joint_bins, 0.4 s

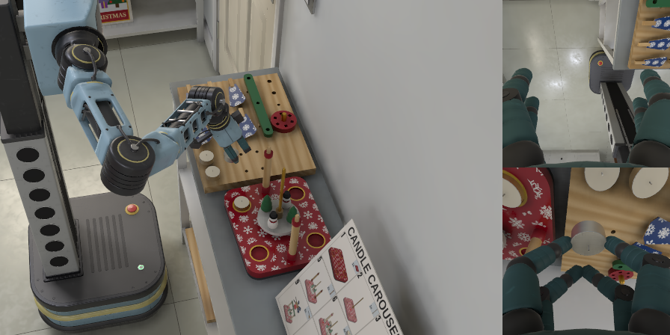R joints 73 82 -93 134 59 -61 -46, 414 -260 117, 37 10 -93, -26 97 0, 32, tips 19 -21 131, 19 26 131, -19 1 129, -19 -11 129. L joints 110 65 -89 116 -73 103 -37, 402 254 320, 0 0 -100, 0 -100 0, 112, tips 19 66 131, 19 -66 131, -19 -66 131, -19 66 131. Torso joints 725. Base. Camera 125 -1450 1475, 17 63 -76, 97 -22 4

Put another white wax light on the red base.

153 137 159 125 176 93 115 39 128 128 128 128 128 128 128 128 128 128 128 128 128 128 128 128 128 128 128 255 128 128 128 128 128 128 128 128 128 128 128 128 128 128 128 128
